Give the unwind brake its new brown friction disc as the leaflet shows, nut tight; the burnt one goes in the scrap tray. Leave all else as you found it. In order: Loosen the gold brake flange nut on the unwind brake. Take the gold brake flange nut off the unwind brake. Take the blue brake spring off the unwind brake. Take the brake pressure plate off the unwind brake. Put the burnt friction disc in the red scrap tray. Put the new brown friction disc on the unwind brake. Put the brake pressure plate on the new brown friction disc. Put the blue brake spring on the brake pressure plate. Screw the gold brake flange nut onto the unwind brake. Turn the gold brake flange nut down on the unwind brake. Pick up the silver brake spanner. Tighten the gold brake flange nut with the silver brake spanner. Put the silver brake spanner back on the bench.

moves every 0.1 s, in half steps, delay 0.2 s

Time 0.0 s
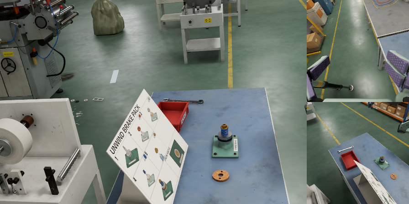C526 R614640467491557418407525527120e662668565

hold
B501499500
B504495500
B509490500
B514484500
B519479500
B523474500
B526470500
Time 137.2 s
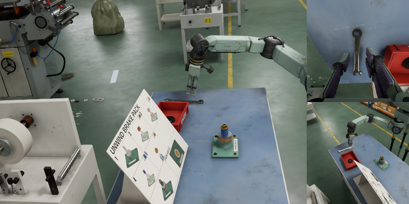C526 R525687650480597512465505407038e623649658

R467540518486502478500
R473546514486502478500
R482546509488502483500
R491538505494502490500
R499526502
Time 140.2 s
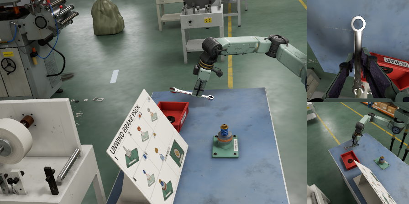C526 R532684631465592518493516402017e632648660

R550480420509462495500
R551480416508462493500
R551480416508462493500
R550482420508462493500
R546482422504464487500
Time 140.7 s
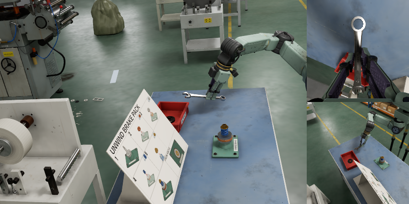C526 R545679611461591514525526407017e635644660

R544482426501468480500
R542484431497470474500
R543486434497472470500
R539486437496474467500
R538488439494476466500
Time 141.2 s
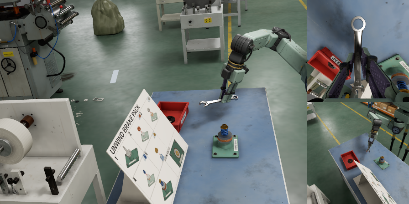C526 R557675592474596506555520419017e628638657

R540492435495478469500
R544500432496478471500
R533514445498482481500
R519524469497490488500
R508518488498496495500
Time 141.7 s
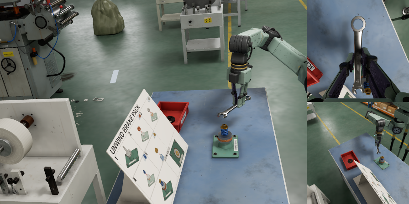C526 R568675576498600501573502432017e614635651

hold
hold
hold
R497498496
R495498491
R492498489
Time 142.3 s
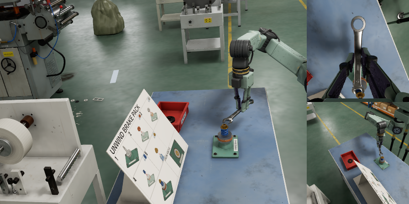C526 R569677575500600500574500433017e613636651

R492498489
hold
R501498494
R505498494500502500500
R508500488500506500500
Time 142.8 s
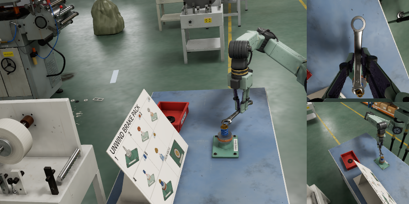C526 R567677572500600500574500433017e610635649

R512500484498516499500
R518500477498522499500
R517498475500524500500
R513498473500522500500
R503500475497516501500
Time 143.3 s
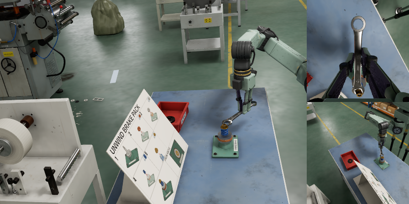C526 R571677568500600501563501422017e610631647

R495500478497508501500
R493500483
R492498489498500499500
R495500493
R495500496
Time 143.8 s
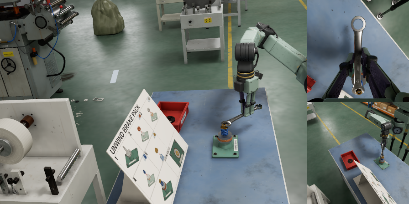C526 R570677563500600500555500417017e607628644

hold
hold
hold
R508498488500512500500
R514498476500524500500e488490488
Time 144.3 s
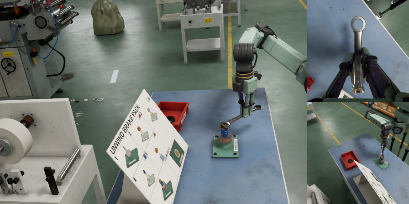C526 R570677563501600500555500417017e607628644

R517498468500530500500e478498485
R516500468498530499500e478500485
R514500467498530499500e475502483
R513500464498530499500e468508483
R511500463498530499500e472500480
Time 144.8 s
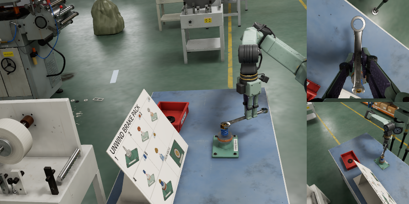C526 R573677556500600501532501405017e602626640

R510500460498530499500e469500476
R507500459497530501500e467506475
R505500458497532501500e468502474
R503498457496530500500e468502474
R499498455496530500500e465506472
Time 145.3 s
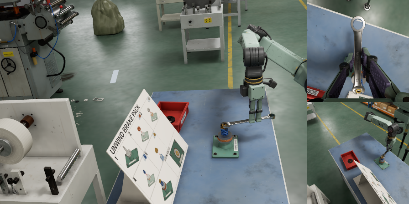C526 R575677548500600502505502400017e595626634

R497498456496530500500e469504472
R495498455496530500500e468506469
R491500454496530500500e466512470
R490500455495528502500e472506471
R491500467495518502500
